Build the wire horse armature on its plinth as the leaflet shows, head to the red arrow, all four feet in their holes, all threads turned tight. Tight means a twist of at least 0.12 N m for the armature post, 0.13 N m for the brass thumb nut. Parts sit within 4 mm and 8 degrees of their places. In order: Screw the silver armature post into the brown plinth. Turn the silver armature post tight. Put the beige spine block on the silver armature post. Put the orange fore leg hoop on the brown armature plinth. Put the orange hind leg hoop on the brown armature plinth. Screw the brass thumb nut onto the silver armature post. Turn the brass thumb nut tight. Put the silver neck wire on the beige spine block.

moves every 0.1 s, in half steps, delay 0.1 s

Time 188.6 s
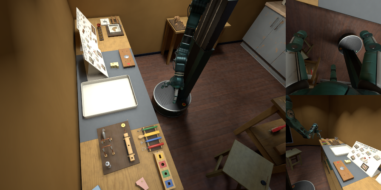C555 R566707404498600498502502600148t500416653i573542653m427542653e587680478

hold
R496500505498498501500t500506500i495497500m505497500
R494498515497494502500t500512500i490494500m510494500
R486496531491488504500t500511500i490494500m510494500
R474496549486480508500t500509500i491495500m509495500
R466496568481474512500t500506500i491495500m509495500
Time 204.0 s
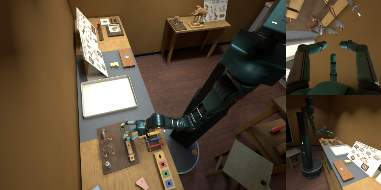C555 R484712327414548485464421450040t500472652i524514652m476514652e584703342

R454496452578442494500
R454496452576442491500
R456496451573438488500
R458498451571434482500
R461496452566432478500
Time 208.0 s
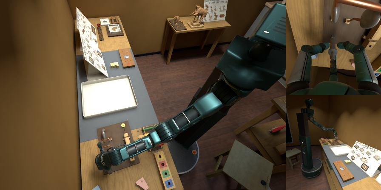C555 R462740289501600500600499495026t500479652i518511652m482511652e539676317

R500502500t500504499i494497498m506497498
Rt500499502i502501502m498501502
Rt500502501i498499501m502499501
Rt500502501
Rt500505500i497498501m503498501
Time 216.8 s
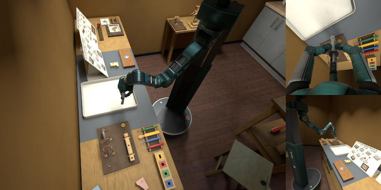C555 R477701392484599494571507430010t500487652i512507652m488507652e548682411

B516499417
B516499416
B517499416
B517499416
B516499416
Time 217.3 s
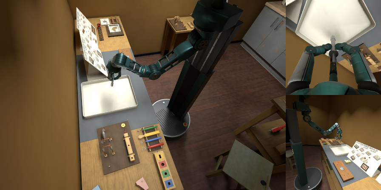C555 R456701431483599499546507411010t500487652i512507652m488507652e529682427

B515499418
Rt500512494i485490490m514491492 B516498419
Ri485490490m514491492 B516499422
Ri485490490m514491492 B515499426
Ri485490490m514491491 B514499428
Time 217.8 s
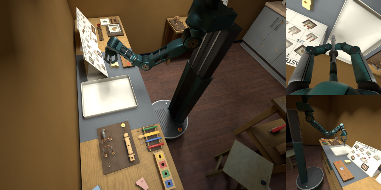C555 R448701474484599504517507402010t500487652i512507652m488507652e516682448

Ri485490490m514491491 B513499431
Ri485490490m514491491 B512499436
Ri485490491m514491492 B512499441
Ri485490491m514491492 B511499446
Ri485490491m514491492 B510499451
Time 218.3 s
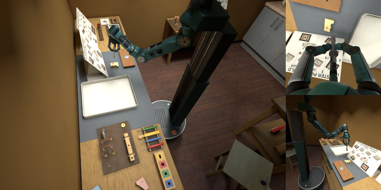C555 R451701510485599508491507401010t500487652i512507652m488507652e511682468

Ri485490490m514491491 B509499456
Ri485490490m514491491 B508499461
Ri485490490m514491491 B506499467
R500498497i485490491m514491492 B505499474
Ri485490491m514491492 B504499480
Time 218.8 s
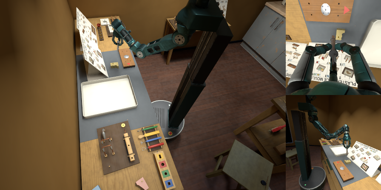C555 R457702530486599510477507403010t500487652i512507652m488507652e510682481

Ri485490491m514491492 B503499486
R499500498i485490490m514491491 B501499492
R499500498i485490490m514491491
Ri485490490m514491491
Ri485490491m514491492
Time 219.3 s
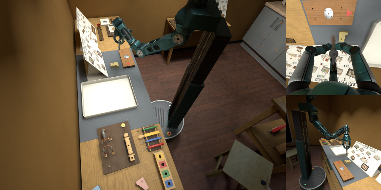C555 R459702535487599511473507404010t500487652i512507652m488507652e510682485

Ri485490491m514491492
Ri485490491m514491492
Ri485490490m514490491
Ri485490490m514490491
Ri485490490m514490491
Ri485490490m514490491
Ri485490490m514490491
R502504503500498500500i485490490m514490491 B500500500
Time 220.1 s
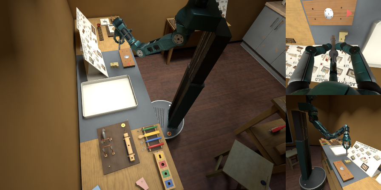C555 R460701535487599511473507404010t500487652i512507652m488507652e510682485

R507512510500492497500i485490491m514490492
R514526519500482493500i485490491m514490492
R521542532497472490500i485490490m514490491
R530556543496464488500i485490490m514490491
R534564549496458488500i485490490m514490491
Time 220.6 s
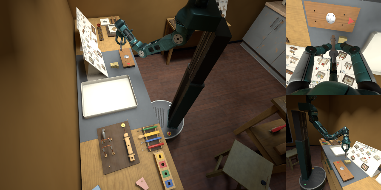C555 R463709541492599508490507401010t500487652i512507652m488507652e514684486

R534564549494456489500i485490490m514490491
R532560546494458492500i485490490m514490491
R527550540495466494500i485490490m514490491
R520536527496476495500i485490490m514490491
R511520514498486497500i485490490m514490491
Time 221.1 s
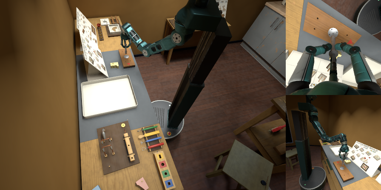C555 R472725553500600500526500404010t500487652i512507652m488507652e523688492

R504508505500494500500i485490490m514490491
Ri485490490m514490491
R500498497i485490490m514490491
Ri485490490m514490491
Ri485490490m514490491
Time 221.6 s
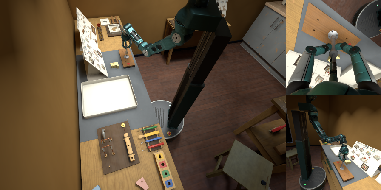C555 R473727554500600500531500405010t500487652i512507652m488507652e524688493

Ri485490490m514490491
Ri485490490m514490491
Ri485490490m514490491
Ri485490490m514490491
Ri485490490m514490491
R500500500i485490490m514490491
R500502500i485490490m514490491
R497506500499500498500i485490490m514490491
R497512500497498500500i485490490m514490491
R497514500i485490490m514490491
R497516500i485490490m514490491
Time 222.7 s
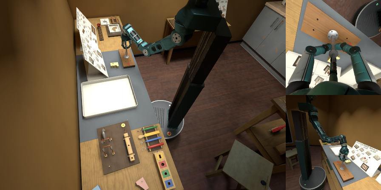C555 R472728554500600499531499405010t500487652i512507652m488507652e524688494

R497514500i485490490m514490491
R499508498i485490490m514490491
R500504500i485490490m514490491
R500502500i485490490m514490491
Ri485490490m514490491
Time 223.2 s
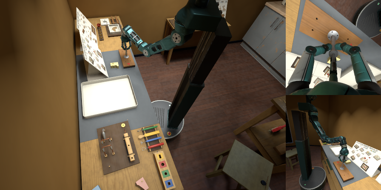C555 R472731553500600499532499405010t500486652i512507652m488507652e524688493

Ri485490491m514490491
Ri485490491m514490491
R500500500499500498500t500511494i487490492m512491492
R500504500t500510495i488491492m511491493
R500508500i488491493m511492493
R502508499t500509495i489492493m510492494
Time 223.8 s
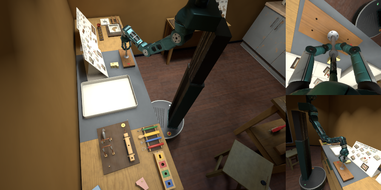C555 R472732554501600498531498405011t500486652i512507652m488507652e524688494

R502506499501510502500i489492493m510492494
R500504500500532500500t500509496i490492494m509492495
R500504500499560498500i490492494m509492494
R500504500497588500500t500509496i490492494m509493494
R502504499493604500500i490492495m509493495
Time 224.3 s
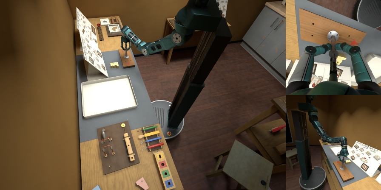C555 R472733553500600498499498400011t500486652i512507652m488507652e521686494

R502504499490610503500i491492494m509493495
R502504499488612507500i491492494m509493495
R503504498489612508500i491492494m509492495
R503504498490612510500t500508496i490492494m509492495
R502504496493612510500i490492494m509492494
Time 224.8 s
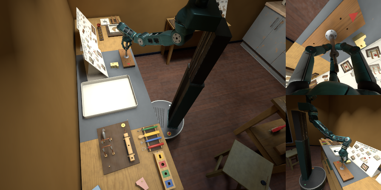C555 R472733554488599494414486451011t500487652i512507652m488507652e513670502

R501504494497610510500i490492494m509492494
R500504493499610506500i490492495m510492495
R498504494500610503500i490492495m510492495
R496504495498610501500i490492494m510492494
R496504495498610501500i490492494m510492494
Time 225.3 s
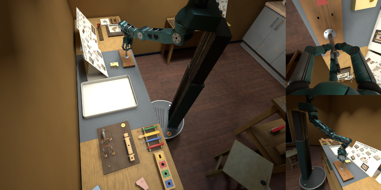C555 R472733553484598512416480550011t500487651i512507652m488507653e512661509

R495504496498612501500t500507497i490492494m510492494
R496504498500612503500i490493494m510492494
R494504499500610503500i490493494m510492494
R494504499500610503500i490493494m510492494
R496504501500610503500i490493494m510492494
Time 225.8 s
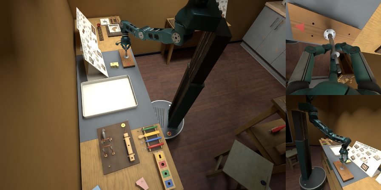C555 R472733553502598521502479598011t500487651i512507652m488507653e514662510

R496504501501610504500i490493494m510492494
R497504502502610503500i490493493m510492493
R497504502501612502500i490493493m510492493
R498504504501612502500i489493494m510492494
R498504504501612502500i489492494m510492494
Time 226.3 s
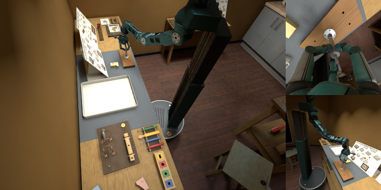C555 R472733553519598509586479547011t500487651i512507652m488507652e519672507

R500504503503610500500i489493494m510492494
R500504503503600500500i489493494m510492494
R500504503503578500500i489493494m510492494
R501504502503550500500t500504499i494496497m506496497
R500502500503524500500t500501500i499500500m501500500
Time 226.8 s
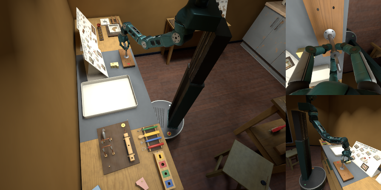C555 R472733554519598492591479463011t500487651i512507652m488507652e521677503

Rt500499500i501500500m499500500
Rt500499500i501501500m499501500
Rt500498499i502501499m498501499
Rt500498500
Rt500498500m498501500
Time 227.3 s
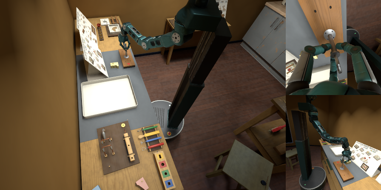C555 R472734553519598491588480457016t500484651i515508652m486508652e521679503

Ri501501500
Rt500499500m498501500
Rt500498500
Ri501501500m499501500
Rt500498501
Rt500499501
R500498500500488500500
R500496497500466500500
R500494497500440500500
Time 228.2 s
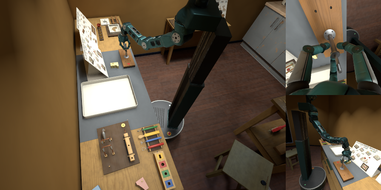C555 R472734554519598492589480459022t500481652i517510652m483510652e521678503

R502496496499412498500
R500498497499396498500
R500502497498390501500
R502500499498388501500
R503500498497388500500
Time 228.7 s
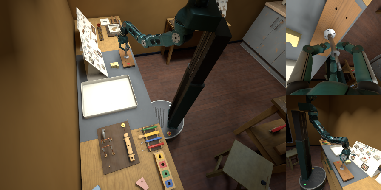C555 R472733553519598509589479540022t500481653i517510652m483510652e520675506

R502498499499388498500
R502500499500388500500
R502500499498388501500
R502500499497390500500
R503498500499390498500
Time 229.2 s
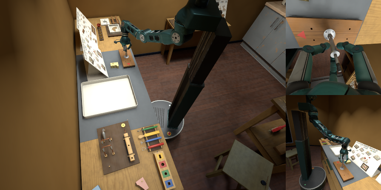C555 R472733553502598521508479598022t500481653i517510652m483510652e516665510

R503498500499388498500
R502500499499388498500
R500498500500388500500
R500498500500388500500
R500500500500390500500
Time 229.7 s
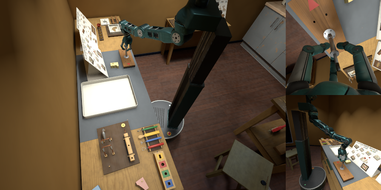C555 R472733553483598511418480554022t500481653i517510652m483510652e512659510

R500500503500390500500
R500502503499388498500
R498502501500388497500
R498500501500388500500
R497500500500388500500
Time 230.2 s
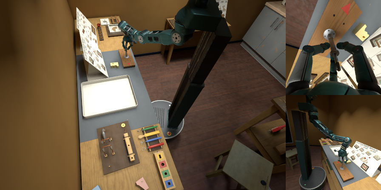C555 R472733554483598491413481455022t500481653i517510652m483510652e513668505

R498500501500390500500
R499500498500388500500t500505500i497498501m504498501
R499500498500388500500
R498500501500400503500t500505500i496498500m504498500
R498500501500422503500t500500499i495497499m506497499
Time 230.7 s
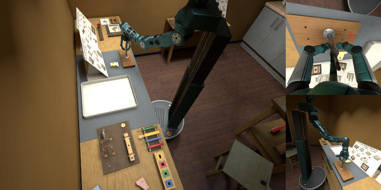C555 R472733553501598480497480402018t500483653i515509653m485508653e518677501

R499502498500450500500i495497499m505497499
R499502498500478500500t500503499i498499499m503498499
R500500500500504500500t500507498i494496496m506496496
R501500502500532500500t500510497i490494494m509495494
R503500500500562500500t500507497i491495495m508495495
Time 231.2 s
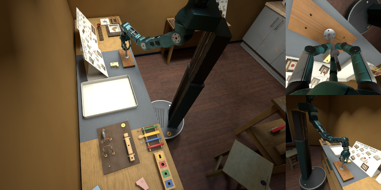C555 R472733553508598481535480408013t500485653i513508653m488507653e519678501

R504500499500590500500
R503500498500606500500t500507497i491495495m509495495
R503500498502610499500t500508497i490495495m510495495
R503500498502612499500t500509496i489494494m511494494
R502500496500610500500i489494494m511494494
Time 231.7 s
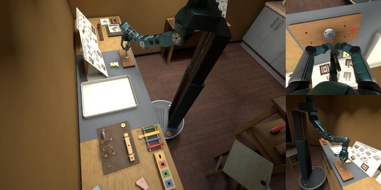C555 R472733554491598482455480413011t500486652i513507652m489507652e516674502

R502500496500612500500i489494494m511494494
R501500494500612500500m511495494
R501500494500610500500
R499500496498610501500
R498500494498612501500
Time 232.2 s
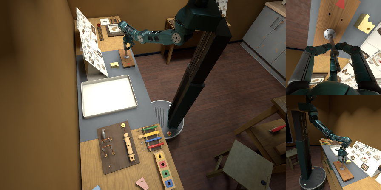C555 R472733554480598500402480497011t500486652i512507652m489507652e513665506

R498500494500612500500t500509496i489495495m511495494
R496500495500612500500i489495495m511495494
R495500496498610501500i489495495m512495494
R496500498498610501500i489496495m512495494
R496500498501612502500i489496495m512495494
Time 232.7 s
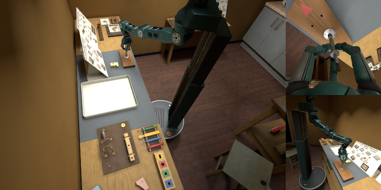C555 R472733553491598518450480584011t500486652i512507652m488507652e513658511

R494500499501612502500i489496494m512495493
R494500499501612502500i488496494m512495493
R496500501501612502500i488496494m512495493
R497500502501612502500i488496495m512496494
R497500502501610502500i488496494m512496494
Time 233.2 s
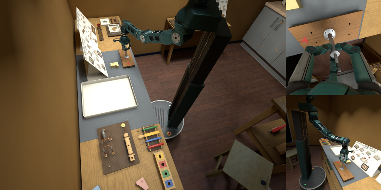C555 R472733553512598517550479584011t500486652i512507652m489507652e518669508

R497500502501612502500t500509495i488496494m512496494
R500500503501612502500i488497494m512496494
R500500503503612500500i488497494m512496494
R500500503502600499500i488497494m512496494
R498500501500578500500i488497494m512496494
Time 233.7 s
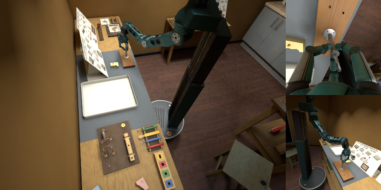C555 R472733553521598499598479497011t500486652i512507652m489507652e521677504

R500500500501550502500t500505498i493498497m507498497
R500498500503522500500t500501500i499500500m501500500
R500498500502506499500t500499500i501500500m499500500
Rt500499500i501501500m499501500
Rt500498499i501501499m498501499
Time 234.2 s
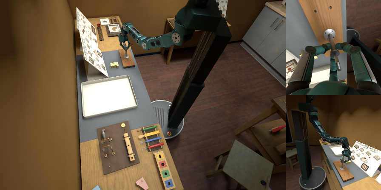C555 R472733553518598492588480457014t500485652i514508653m488507653e521679502

Rt500497499i502501499m498501499
Rt500497500
Rt500499500i502501500m497502500
Rt500499501
hold
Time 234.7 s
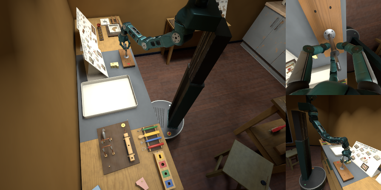C555 R472733553518598492588480458020t500482652i516509652m485509652e521679502

hold
R499500498500476500500
R499500498500448500500
R500500497499422498500
R500500497497400500500
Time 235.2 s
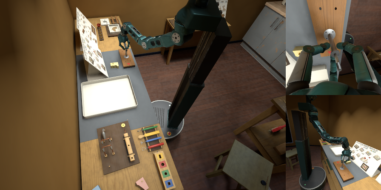C555 R472733553520598496595480475022t500481653i516510652m483510652e521678503

R500500497498390501500
R502500499498390501500
R503500498499388498500
R502498499500388500500
R502500499498390501500
